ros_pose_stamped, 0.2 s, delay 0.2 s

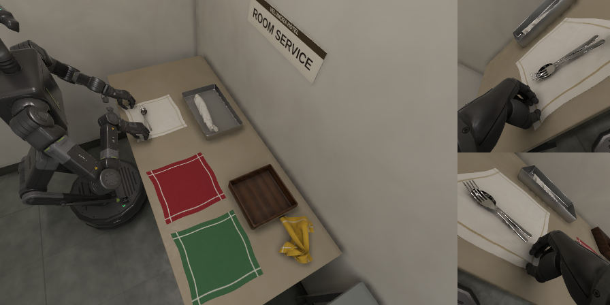R 347 -107 814, 3 0 -100, 100 0 3, 19, tips 16 32 123, 21 66 125, 4 67 125, -13 65 122, -28 67 109. L 337 139 814, 3 0 -100, -100 0 -3, 14, tips 15 -35 123, 21 -62 125, 4 -65 125, -13 -62 122, -28 -63 109. Base. Camera 354 -1015 1875, 31 47 -82, 89 -45 8
right_pose: {position: {x: 0.3465, y: -0.1067, z: 0.8142}, orientation: {x: 0.706, y: 0.708, z: 0.010, w: 0.009}}
right_gripper: {position: 0.0192}
right_thumb: {thumb_x: 0.0155, thumb_y: 0.0322, thumb_z: 0.1231}
right_index: {index_x: 0.0209, index_y: 0.0656, index_z: 0.1247}
right_middle: {middle_x: 0.0041, middle_y: 0.0672, middle_z: 0.1251}
right_ring: {ring_x: -0.0128, ring_y: 0.0652, ring_z: 0.1219}
right_little: {little_x: -0.0279, little_y: 0.0671, little_z: 0.1093}
left_pose: {position: {x: 0.3375, y: 0.1386, z: 0.8138}, orientation: {x: -0.707, y: 0.707, z: -0.011, w: 0.011}}
left_gripper: {position: 0.0136}
left_thumb: {thumb_x: 0.0154, thumb_y: -0.0351, thumb_z: 0.1227}
left_index: {index_x: 0.0208, index_y: -0.0622, index_z: 0.1247}
left_middle: {middle_x: 0.0041, middle_y: -0.0653, middle_z: 0.1247}
left_ring: {ring_x: -0.0127, ring_y: -0.0616, ring_z: 0.1217}
left_little: {little_x: -0.0277, little_y: -0.0632, little_z: 0.1094}
base: {forward: 0.0000, left: 0.0000, turn_left: 0.000}

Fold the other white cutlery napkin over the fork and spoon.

right_pose: {position: {x: 0.3471, y: -0.1067, z: 0.8106}, orientation: {x: 0.706, y: 0.708, z: 0.010, w: 0.010}}
right_gripper: {position: 0.0000}
right_thumb: {thumb_x: 0.0176, thumb_y: 0.0545, thumb_z: 0.1146}
right_index: {index_x: 0.0207, index_y: 0.0506, index_z: 0.1208}
right_middle: {middle_x: 0.0041, middle_y: 0.0604, middle_z: 0.1226}
right_ring: {ring_x: -0.0127, ring_y: 0.0599, ring_z: 0.1218}
right_little: {little_x: -0.0279, little_y: 0.0618, little_z: 0.1093}
left_pose: {position: {x: 0.3383, y: 0.1388, z: 0.8114}, orientation: {x: -0.707, y: 0.707, z: -0.010, w: 0.011}}
left_gripper: {position: 0.0027}
left_thumb: {thumb_x: 0.0164, thumb_y: -0.0436, thumb_z: 0.1207}
left_index: {index_x: 0.0208, index_y: -0.0567, index_z: 0.1236}
left_middle: {middle_x: 0.0041, middle_y: -0.0619, middle_z: 0.1247}
left_ring: {ring_x: -0.0127, ring_y: -0.0596, ring_z: 0.1217}
left_little: {little_x: -0.0277, little_y: -0.0622, little_z: 0.1094}
